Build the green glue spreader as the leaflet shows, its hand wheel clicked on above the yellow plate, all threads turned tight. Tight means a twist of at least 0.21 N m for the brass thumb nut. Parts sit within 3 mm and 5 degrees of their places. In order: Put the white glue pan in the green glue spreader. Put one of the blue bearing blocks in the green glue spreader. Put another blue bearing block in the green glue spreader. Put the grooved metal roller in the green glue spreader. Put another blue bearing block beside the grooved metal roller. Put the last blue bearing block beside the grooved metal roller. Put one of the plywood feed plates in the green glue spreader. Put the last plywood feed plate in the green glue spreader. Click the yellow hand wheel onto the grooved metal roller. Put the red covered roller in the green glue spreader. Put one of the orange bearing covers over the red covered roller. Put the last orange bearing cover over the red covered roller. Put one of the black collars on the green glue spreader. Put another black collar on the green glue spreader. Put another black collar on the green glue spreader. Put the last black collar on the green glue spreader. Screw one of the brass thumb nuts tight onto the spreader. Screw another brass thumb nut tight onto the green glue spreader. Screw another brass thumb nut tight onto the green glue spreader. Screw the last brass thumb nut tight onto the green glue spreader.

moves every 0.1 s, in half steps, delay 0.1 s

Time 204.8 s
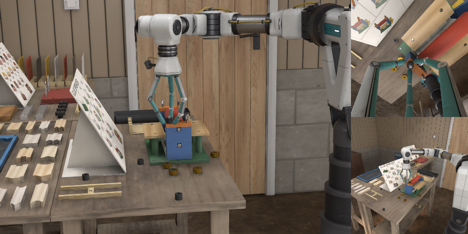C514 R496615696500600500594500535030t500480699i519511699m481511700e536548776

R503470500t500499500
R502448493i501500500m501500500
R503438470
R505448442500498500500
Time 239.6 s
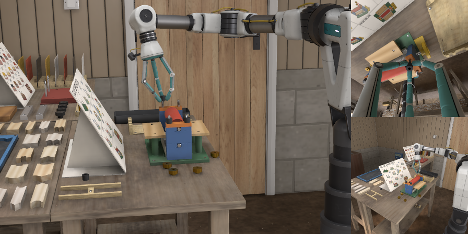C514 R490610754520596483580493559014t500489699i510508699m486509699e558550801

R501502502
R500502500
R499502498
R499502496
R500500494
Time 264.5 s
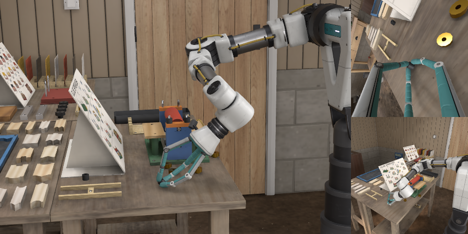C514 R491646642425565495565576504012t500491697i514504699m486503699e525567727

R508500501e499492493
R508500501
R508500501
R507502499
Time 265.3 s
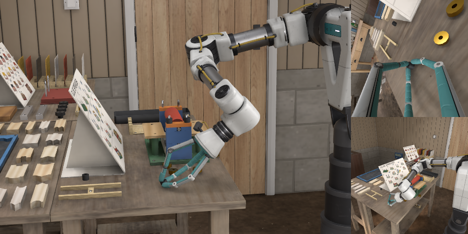C514 R492646643423564495564577503012t500490698i514503699m486503699e525566726

R507500499i494500498m506500498
Ri498500500m502500500
Rt500499500i501500500m499500500
Ri501501500m499501500
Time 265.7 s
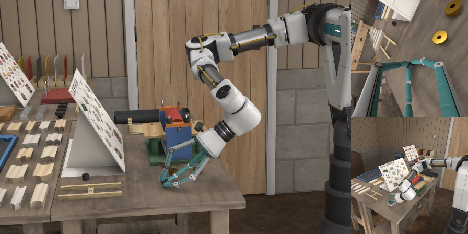C514 R493646643423564495564577503013t500490698i514503699m486503699e525566726

Rt500498500i502502500m499502500
R503498497t500497500i502502500m498502500
Rt500493500i504504500m496504500
Rt500490501i505505500m495506500
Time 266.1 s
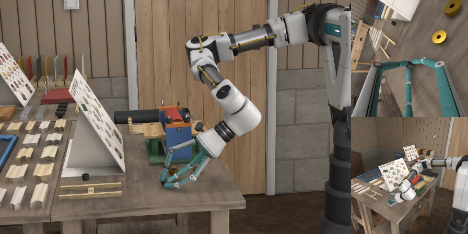C514 R493647643423564495564577503019t500487698i517505699m484505699e525567726

Ri504505500
Rt500495501i503505501m497505501
Ri502505501m498505501
Ri502506501m498506501
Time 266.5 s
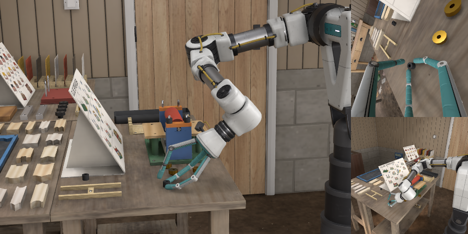C514 R493646642423564495564577503031t500477699i520509699m481509699e525566726

Ri502506501
Ri502507501m497506501
Rm497506501
Ri503507501m497507501
Ri503507502
R504500499500500497500i503507502
R508486501502500493500i503508502m497507501
R511470501504500483500t500502500i500504501m499503501
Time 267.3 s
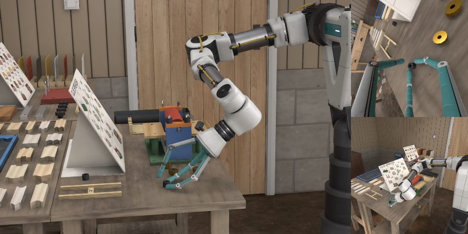C514 R493646642424565495564576503034t500477699i520511699m480512699e525566726

R506462500505498463500t500503499i495499499m504498499
R496460501508498442500t500506499i490492497m510492498
R484464500507496427500t500505499m509493497
R480470499508494418500t500498501i503501501m498501501
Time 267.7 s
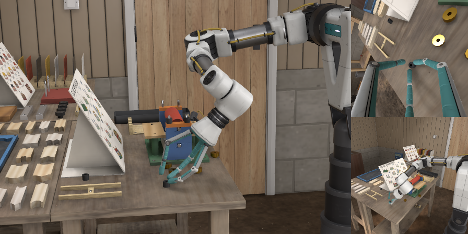C514 R494642643442581498581558507019t500482698i512508698m487508698e524561730

R478472496505494418500
R478478493502494421500i506503502
R482484495501494432500
R488492495502496445500
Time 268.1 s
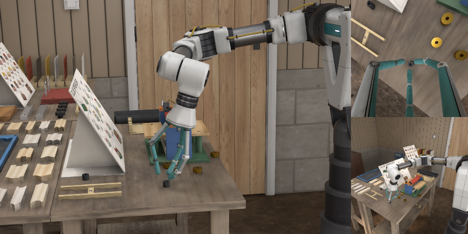C514 R493640643480598499598520510030t500478699i519511700m482511699e524560731

R492498497503496460500
R495504497500498473500
R499506498
hold
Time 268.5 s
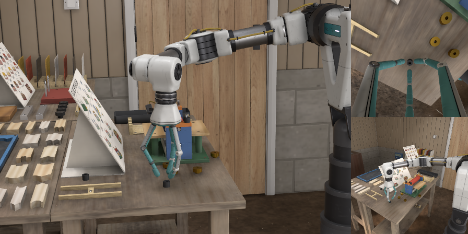C514 R493640643499600500599501512030t500478699i519511700m482511699e525562727

hold
hold
hold
R503512497502500499500
R503524497
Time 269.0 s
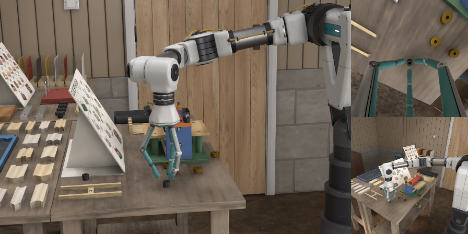C514 R493641643500600500599500512030t500478699i519511700m482511699e525563727

R503536497
R503536497
R503526500
hold
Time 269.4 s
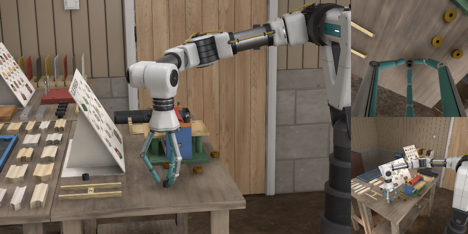C514 R493646643501600500599499512030t500478699i519511700m482511699e525565726

R502504499
Rt500502500i497498500m502499500
Rt500508500i492496500m507496500
Rt500504500i498499499m501499500
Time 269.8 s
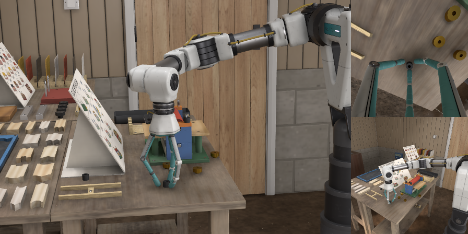C514 R493647643500600500599500512028t500479699i517510700m483510699e525566726

Rt500505499i493496498m506496498
Rt500501500i498499500m501499500
Rt500504501i497498501m503498501
Rt500501500i499499500m501500500
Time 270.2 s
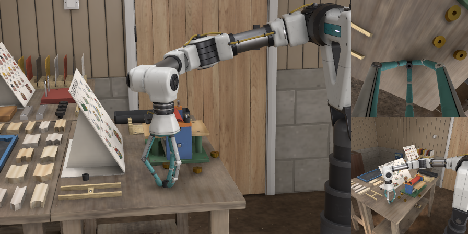C514 R493647643500600500599500512017t500484699i512507699m486508699e525566726

Rt500505498i493496497m507496497
Rt500509496i488493495m512493495
Ri488493494m512493495
Ri489493495
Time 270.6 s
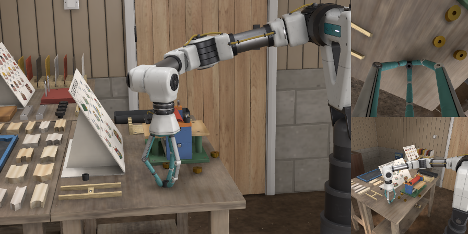C514 R493647643500600500599500512014t500486699i511507699m488507699e525566726

hold
hold
R503474500500498500500
R503448500
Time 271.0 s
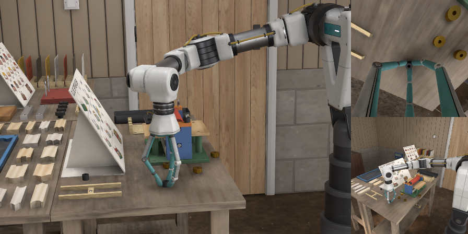C514 R493647643500600500599500512014t500486699i511506698m488507698e525566726

R502414511500496500500
R501394528500494500500
R501390555500492500500
R499396581500490500500
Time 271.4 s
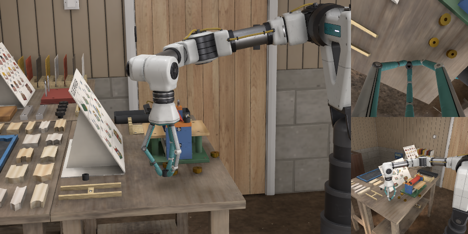C514 R493635645500600500599500514014t500486699i511506698m488507698e524559730

R501404601500490500500
R499408610502490499500
R498410613502490499500i490493496m510492496
R498416616502490499500
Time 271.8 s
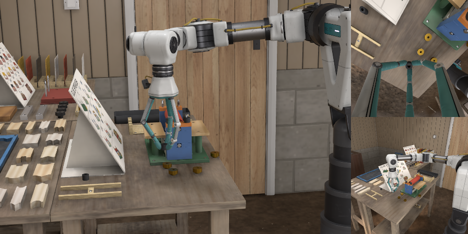C514 R493620660500600500598500520014t500486699i511506698m488507698e525552746

R499424620502490499500
R499434626502490499500
R500448630502490499500
R500460636502490499500
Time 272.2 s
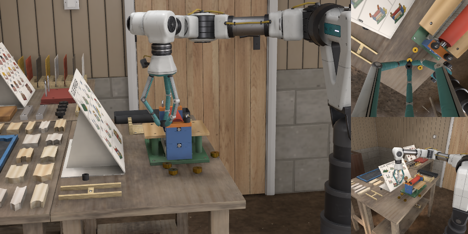C514 R492608682500600500597500525014t500486699i511506698m488507698e530547762

R500474639502490499500
R500482642503490500500
R500490642501490502500
R498494640500490500500
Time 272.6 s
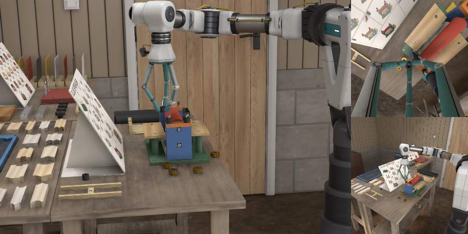C514 R492605701500600500595500530014t500486699i511506698m488507698e538546779

R498498640502490499500
R498498640502490499500
R500498642502492499500
R500498642503492500500e574494578
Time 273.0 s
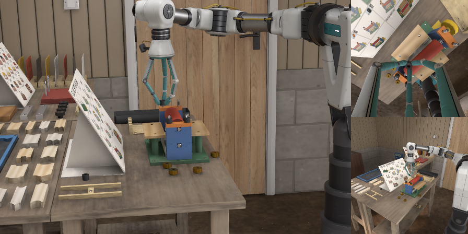C514 R491605723500600500594500535014t500486699i511506698m488507698e548546792

R500498639503492500500
R499498632501490502500
R499498610
R500500588500494500500
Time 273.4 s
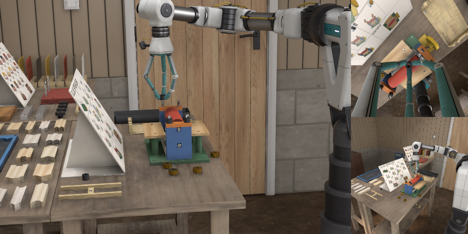C514 R491605745500600500592500539014t500486699i511506698m488507698e559546802

R502508557
R501514531
R501512513
hold
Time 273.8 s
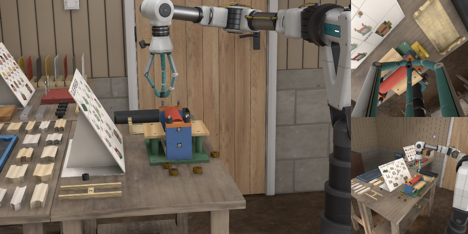C514 R491606754500600500591500541014t500486699i511506698m488507698e562546805

Rt500509497i491492496
hold
hold
R504502499
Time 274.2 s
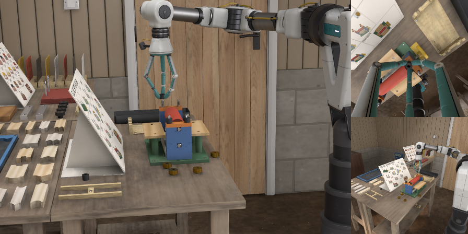C514 R490607755500600500591499541014t500486699i511506698m488507698e563546805

R506506498
hold
hold
hold
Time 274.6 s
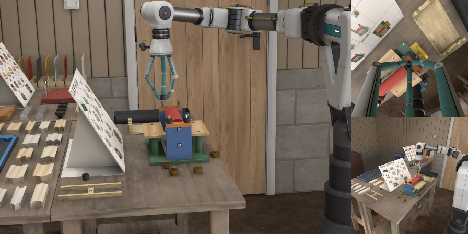C514 R491608755501600500591499541014t500486699i511506698m488507698e563547805

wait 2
R502498499
R500500497
R500502497
R500506497
R502508499
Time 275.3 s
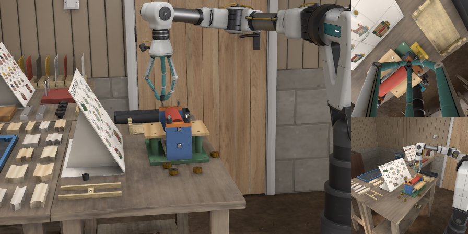C514 R491609755501600500591499541014t500486699i511506698m488507698e563547805

R503510497
R503510497i490494496
R503512497
R502512499
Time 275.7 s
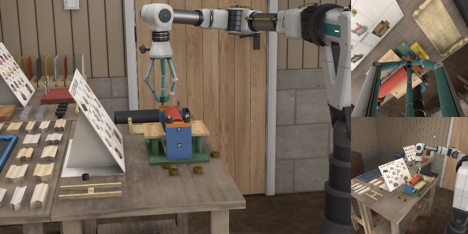C514 R491610754500600500591499541014t500486699i511506698m488507698e563548805

R502512499
R502510499
R503510497
R503510497
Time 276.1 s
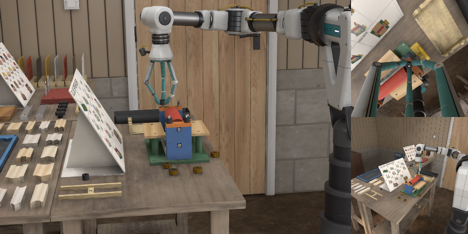C514 R490613755501600500591499541014t500486699i511506698m488507698e563548805

R503510497
R502508499
hold
hold
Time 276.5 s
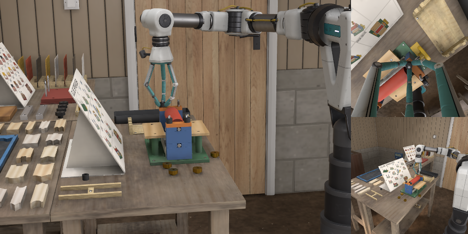C514 R490615754500600500591499541014t500486699i511506698m488507698e563549805

hold
Rt500507498i493495497m508494497
Rt500502499i498498499m503498499
Rt500499500i501500500m499500500
Rt500499500i501501500m499501500
Rt500498500i501501500m498501500
Rt500498500i502501500m498501500
R503498497t500497500i502501500m498501500
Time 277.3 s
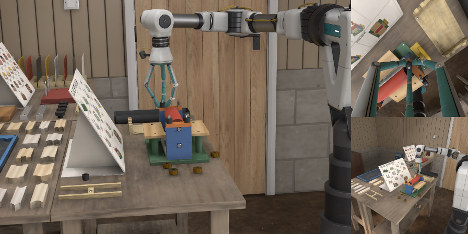C514 R490615755500600500591499541020t500482699i513508699m485508699e563549805

Ri504502500m498501500
R503494497
R504474499i502501501m498501501
R502452496
R496436477t500499501i501501501
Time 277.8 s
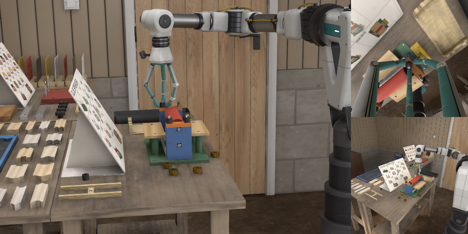C514 R491614755501600500591499541026t500481699i517510699m483510699e563548805

R486438451
R475468418
R467500393e433498442
R464526380
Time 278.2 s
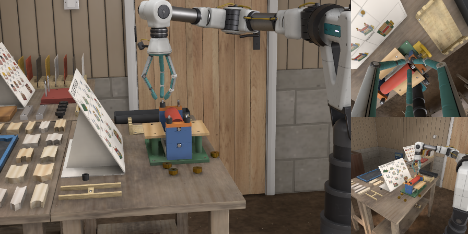C514 R488606747500600500591500541027t500480700i517510700m483510700e556547800

R464534380
R468530397
R477524419
R486514451500500503500
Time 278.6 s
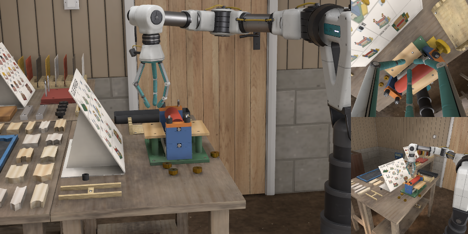C514 R482611730501600501591499541027t500480700i517510700m483510700e546548789

R496506474
hold
hold
hold
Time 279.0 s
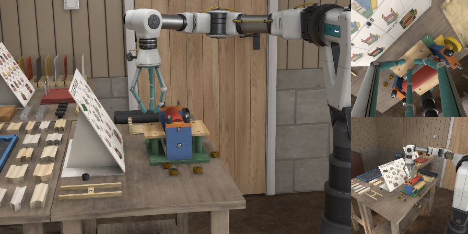C514 R481613726500600501591500541027t500480700i517510700m483510700e544548787

hold
B501500500
B509503500
B523507500
B539511500
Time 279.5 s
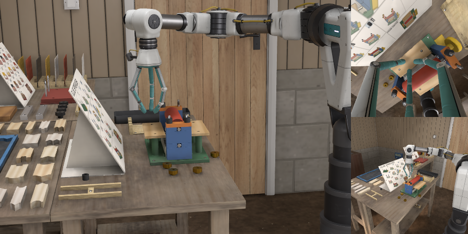C514 R479612725499600500591500541027t500480700i517510700m483510700e540548786

B549514500
B553515500
B549514500
B540511500
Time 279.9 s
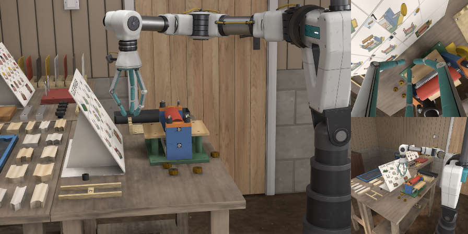C514 R460613716500600501591500541027t500480700i517510700m483510700e521548777

B524506500
hold
R507496505
hold
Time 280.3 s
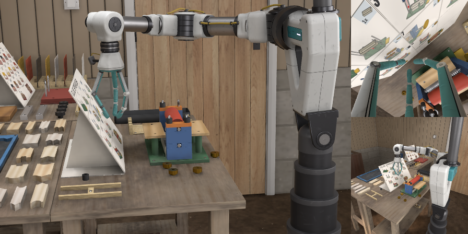C514 R452612713500600501591500541027t500480700i517510700m483510700e515548776

hold
hold
hold
hold
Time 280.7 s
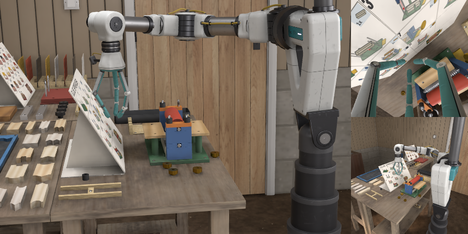C514 R452613714500600500591500541027t500480700i517510700m483510700e515548775

hold
hold
hold
Re501492502
Re504472505
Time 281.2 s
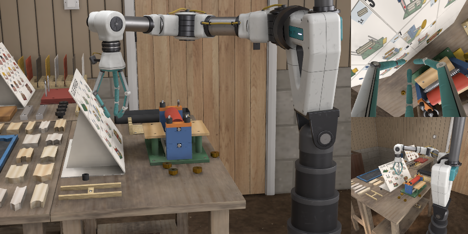C514 R452613713500600501591500541027t500480700i517510700m483510700e515548775

Re503454503
Re501442502
Re502438499
Re503434497
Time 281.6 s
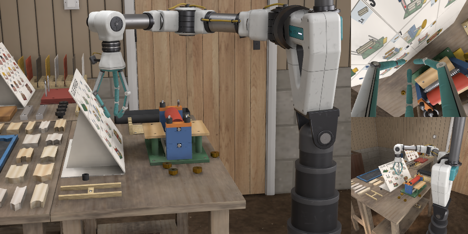C514 R452613713500600501591500541027t500480700i517510700m483510700e515540775

Re505432496
hold
Re506430489
Re504428483
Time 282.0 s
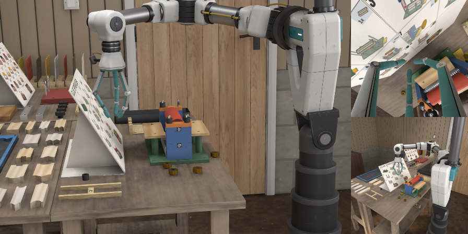C514 R452612713500600501591500541027t500480700i517510700m483510700e516531774

R502498499e506420479
Re506426476
Re506428473
Re505430469
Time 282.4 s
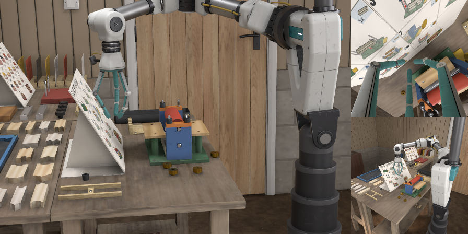C514 R452613713500600501591500541027t500480700i517510700m483510700e517518770

Re505442472
hold
hold
hold
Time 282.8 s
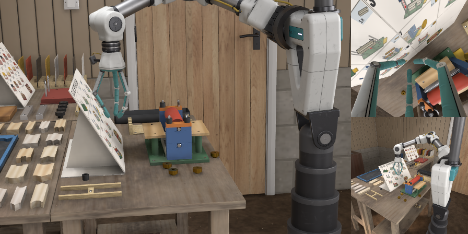C514 R452613713500600501591500541027t500480700i517510700m483510700e517510767

hold
hold
R498480480503486500500e489512494
R491462460506472500500e480518483
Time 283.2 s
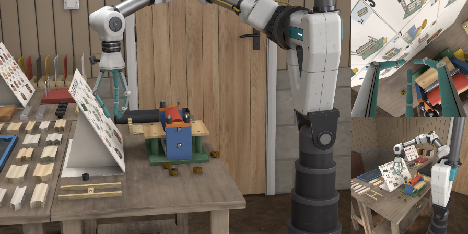C514 R452612713500600501591500542027t500480700i517510700m483510700e517510766

R482436431510454499500e464526462
R473418412513440499500e456516438
R471406398517430498500e450500410
R469400392519426497500e456480392
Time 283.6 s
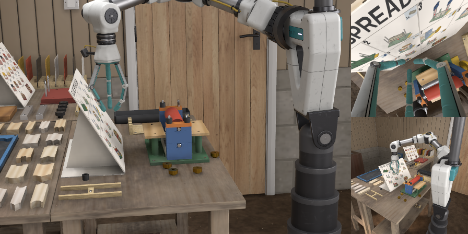C514 R448602702499600506575496566027t500480700i517510700m483510700e511512758

R472398389517424495500e460470378
R470400388517424493500
R469404386518424490500
R466414383518424490500
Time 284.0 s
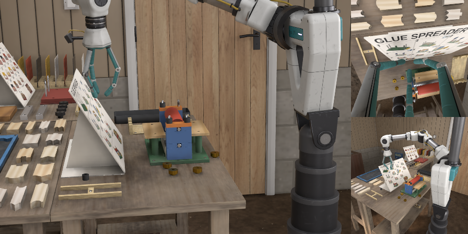C514 R442586686499599515543487589027t500480700i517510700m483510700e505507739

R464436374519424488500
R463464370518426487500
R467510377516434488500
R473554396513446491500
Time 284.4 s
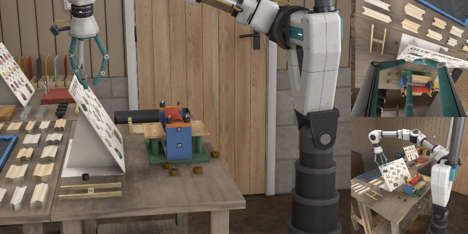C514 R436579667498597524504476597027t500480700i517510700m483510700e501509713

R483598432510464494500
R492624464
R497640487
R502644496
